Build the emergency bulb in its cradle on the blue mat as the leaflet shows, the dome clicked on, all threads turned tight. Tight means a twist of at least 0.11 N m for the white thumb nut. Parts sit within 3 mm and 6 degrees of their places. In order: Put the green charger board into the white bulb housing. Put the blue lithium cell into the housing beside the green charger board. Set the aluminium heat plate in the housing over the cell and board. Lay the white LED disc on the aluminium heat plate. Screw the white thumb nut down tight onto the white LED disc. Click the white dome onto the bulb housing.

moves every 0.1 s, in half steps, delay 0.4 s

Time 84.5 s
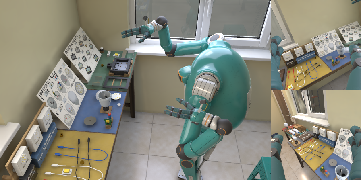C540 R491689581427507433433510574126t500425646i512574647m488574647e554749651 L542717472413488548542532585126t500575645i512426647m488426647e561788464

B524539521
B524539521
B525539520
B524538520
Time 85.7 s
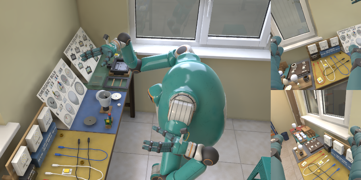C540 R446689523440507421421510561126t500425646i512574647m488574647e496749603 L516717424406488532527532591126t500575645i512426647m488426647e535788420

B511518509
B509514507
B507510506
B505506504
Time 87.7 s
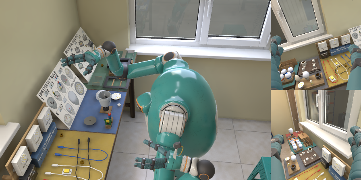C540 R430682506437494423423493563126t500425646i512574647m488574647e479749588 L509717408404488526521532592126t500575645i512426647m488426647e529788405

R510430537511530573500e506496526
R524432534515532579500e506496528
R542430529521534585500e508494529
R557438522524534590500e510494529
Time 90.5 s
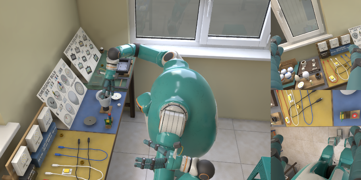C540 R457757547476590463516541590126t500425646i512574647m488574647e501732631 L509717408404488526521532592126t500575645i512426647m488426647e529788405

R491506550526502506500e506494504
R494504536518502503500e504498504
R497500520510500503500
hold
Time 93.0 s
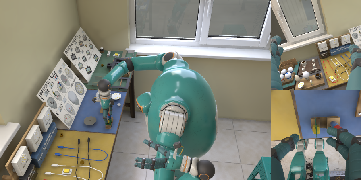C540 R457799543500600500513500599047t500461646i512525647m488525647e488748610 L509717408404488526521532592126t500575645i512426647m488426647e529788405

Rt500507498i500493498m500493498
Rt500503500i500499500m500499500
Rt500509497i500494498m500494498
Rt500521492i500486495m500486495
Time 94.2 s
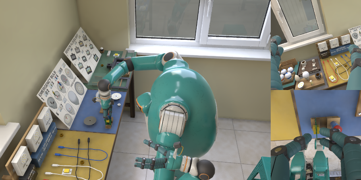C540 R456800544500600500513500599017t500482645i512516646m488516646e488748610 L509717408404488526521532592126t500575645i512426647m488426647e529788405

R500518500
R500510500
hold
hold
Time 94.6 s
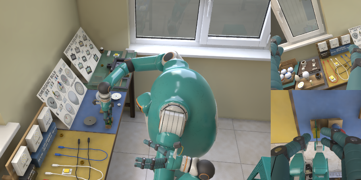C540 R456804543500600500512500599019t500482646i512517647m488517647e489751610 L509717408404488526521532592126t500575645i512426647m488426647e529788405

Rt500505500i500495500m500495500
hold
Rt500506500i500495500m500495500
Rt500506500i500494500m500495500
Rt500502499i500498499m500499499
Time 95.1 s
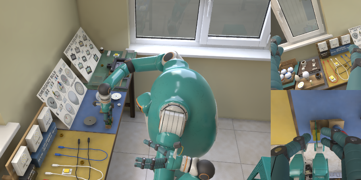C540 R456806543500600500512500599017t500482646i512517647m488517647e490751610 L509717408404488526521532592126t500575645i512426647m488426647e529788405

Rt500504498i500496498m500497498
R500498500t500505497m500496498
R500484500t500506498i500495499
R500466502
R500452506i500495498
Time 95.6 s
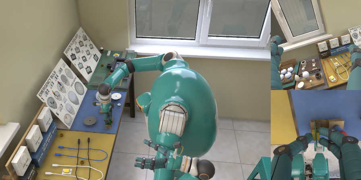C540 R456806543500600500512500599011t500486646i512513647m488513647e490751610 L509717408404488526521532592126t500575645i512426647m488426647e529788405

R497442514
R494428532500500504500
R492418556501500508500e511430551
R489414573501500512500e524420564
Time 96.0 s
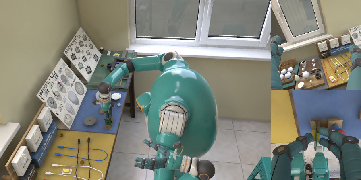C540 R456801544500600500513500599009t500487646i512513647m488513646e489748611 L509717408404488526521532592126t500575645i512426647m488426647e529788405

R487418583501500514500
R486428589501500512500
R486440591501500510500
R487462581501500508500
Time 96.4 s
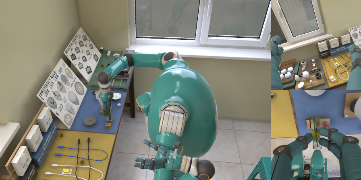C540 R455784553495600501513500599009t500487646i512513647m488513646e491735620 L509717408404488526521532592126t500575645i512426647m488426647e529788405

R490486563502500506500
R492518538
R495540516
R498548502
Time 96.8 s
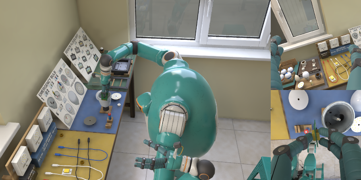C540 R452770572486599502513500599009t500487646i512513647m488513646e502725633 L509717408404488526521532592126t500575645i512426647m488426647e529788405

R500540500
R500524500
hold
hold
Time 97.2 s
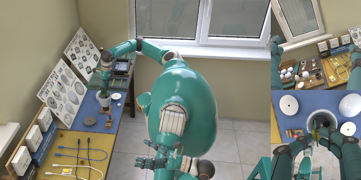C540 R450775579485599502513500599009t500487646i512513647m488513646e506728635 L509717408404488526521532592126t500575645i512426647m488426647e529788405

hold
R500500498500506500500
R500502500498512500500
R500504500498514500500
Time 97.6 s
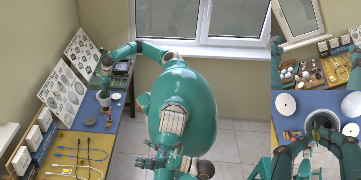C540 R450779579485599502513500599009t500487646i512513647m488513646e506729635 L509717408404488526521532592126t500575645i512426647m488426647e529788405

R502504500498512500500
R502506500
R500508500500502500500
R500510500
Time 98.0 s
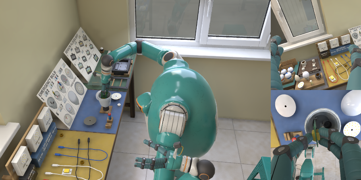C540 R450779579485599502520501598009t500487646i512513647m488513646e506730635 L509717408404488526521532592126t500575645i512426647m488426647e529788405

R500510500
R500508500
hold
R502502500
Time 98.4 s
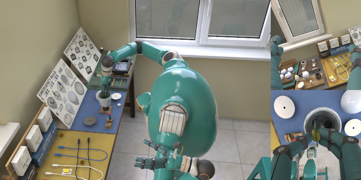C540 R450781579485599502522501597009t500487646i512513647m488513646e506731635 L509717408404488526521532592126t500575645i512426647m488426647e529788405

R502502500500500498500
R498502500498500494500
R494502500499500488500
R492504501499500486500
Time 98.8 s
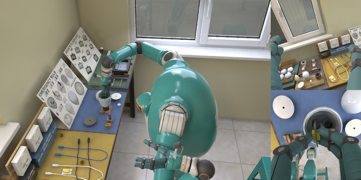C540 R451782579485599502522501597009t500487646i512513647m488513646e506731635 L509717408404488526521532592126t500575645i512426647m488426647e529788405

R490506501499500486500
R492504499499500488500
R494502500499500490500
hold
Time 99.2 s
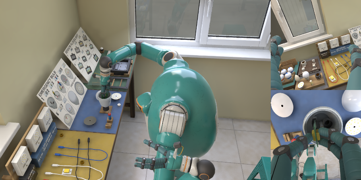C540 R450783579492600502523500597009t500487646i512513647m488513646e504732633 L509717408404488526521532592126t500575645i512426647m488426647e529788405

R498502500
R500500500500500500500
R500500500
Rt500504498i500497499m500498499
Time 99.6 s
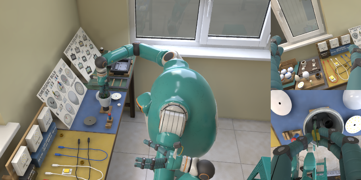C540 R449784579500600501523499597009t500487646i512513647m488513646e501732631 L509717408404488526521532592126t500575645i512426647m488426647e529788405

Rt500501500i500499500m500499500
Rt500499500i500501500m500501500
Rt500498500i500502500m500502500
Rt500497500i500503500m500504500
Ri500503500
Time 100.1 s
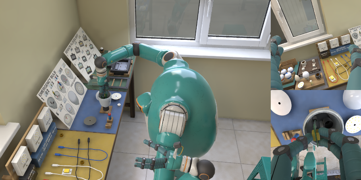C540 R449784579500600501523499597009t500486646i512513647m488513646e501732631 L509717408404488526521532592126t500575645i512426647m488426647e529788405

Rt500498500i500502500m500501500
hold
R500498500
R500484500
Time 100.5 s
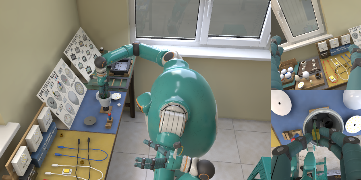C540 R449784579500600501523499597015t500484646i512515647m488515647e501732631 L509717408404488526521532592126t500575645i512426647m488426647e529788405

R502468498500502502500
R507466486499508512500m500501500
R514474471499516522500
R523498455496528534500
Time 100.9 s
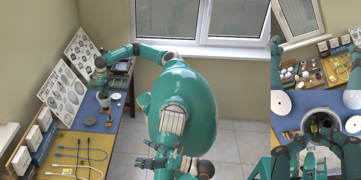C540 R449783579500600501523499597017t500482646i512517647m488516647e501731631 L509717408404488526521532592126t500575645i512426647m488426647e529788405

R528522442492540538500
R530544432487552519500
R527560428484560497500
R518566439490554473500
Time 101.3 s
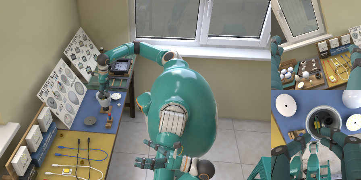C540 R450777575488599501531503595017t500482646i512517647m488517647e503730633 L509717408404488526521532592126t500575645i512426647m488426647e529788405

R511562459495540460500
R505552476496526466500
R503540490499516480500
R502522498
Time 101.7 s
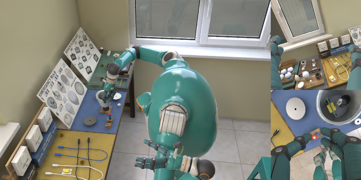C540 R456787560479598500564514575018t500482646i512517647m488517647e498742625 L509717408404488526521532592126t500575645i512426647m488426647e529788405

R500508500500502498500
R500500500
hold
hold
